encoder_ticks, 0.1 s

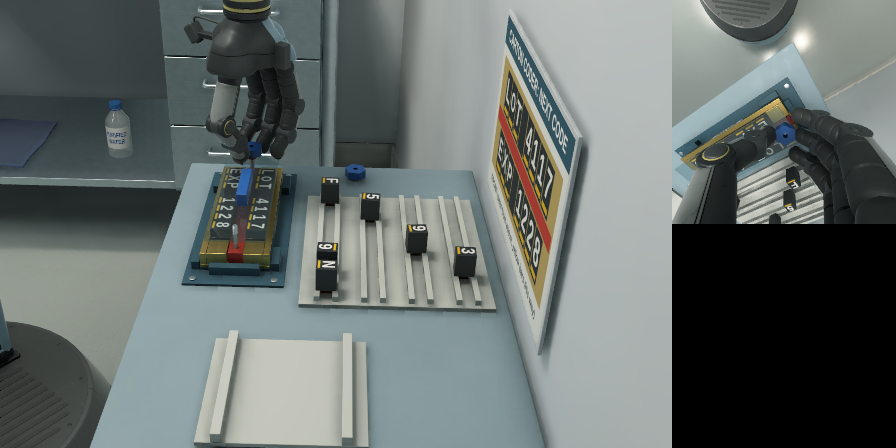R joints -77 64 -62 117 -104 -55 57, 556 281 74, 0 -1 -100, -6 100 -1, 22, tips 0 -22 175, 30 18 177, 0 24 178, -30 18 177. Torso joints 628. Base. Camera 1296 -446 572, -54 66 -52, 77 64 2
1176,2776,1343,3385,864,1427,2692,22,0,-22,175,30,18,177,0,24,178,-30,18,177,628,0,0,2048

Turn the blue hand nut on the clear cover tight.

1164,2793,1323,3385,876,1404,2933,7,0,-16,173,30,17,176,0,16,176,-30,18,176,627,0,0,2048
